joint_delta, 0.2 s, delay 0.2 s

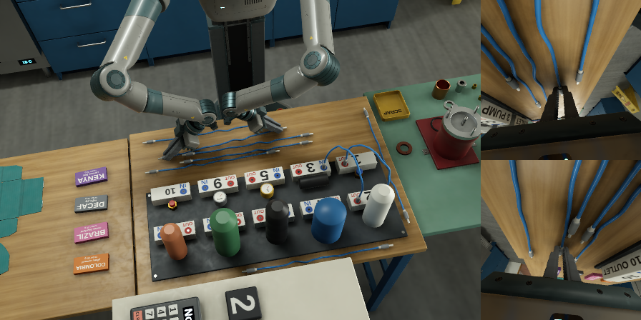R joints 79 33 -128 114 58 -96 -1, 459 -352 817, 6 -64 -76, 100 9 0, 11. L joints 78 -3 -125 96 86 -96 19, 417 74 817, -5 64 -77, -100 -7 0, 12. Torso joints 794. Base. Camera 1499 -174 2326, -54 5 -84, 16 99 -5

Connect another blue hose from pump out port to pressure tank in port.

R534533558515540540497489 L542568532603466539583488 B500500500
